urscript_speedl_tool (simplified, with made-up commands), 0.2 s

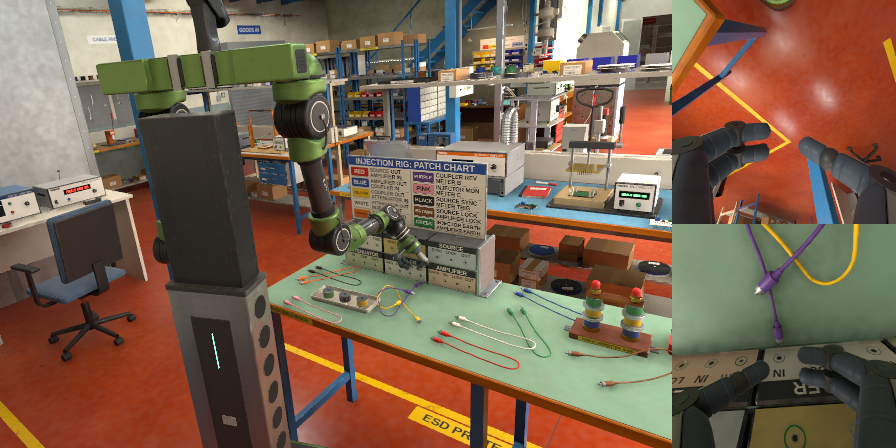R 230 761 1604, 17 96 22, -79 0 61, 26, tips 0 -22 130, 12 21 131, -12 21 131. L -520 727 1712, -4 96 27, -99 -1 -11, 26, tips 0 22 129, 12 -21 131, -12 -21 131. Base. Camera 838, -3 33 94, 100 9 0

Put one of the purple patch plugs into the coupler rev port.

right: speedl(in_tool([0.019, 0.002, 0.091, 0.00, 0.00, 0.00]), a=5)
right: rq_move(201)
right: set_thumb([0.000, 0.000, 0.000])
right: set_index([0.000, 0.000, 0.000])
right: set_middle([0.000, 0.000, 0.000])
left: speedl(in_tool([0.000, 0.000, 0.000, 0.00, 0.00, 0.00]), a=5)
left: rq_move(202)
left: set_thumb([0.000, 0.000, 0.000])
left: set_index([0.000, 0.000, 0.000])
left: set_middle([0.000, 0.000, 0.000])
set_base([0.000, 0.000, 0.00])
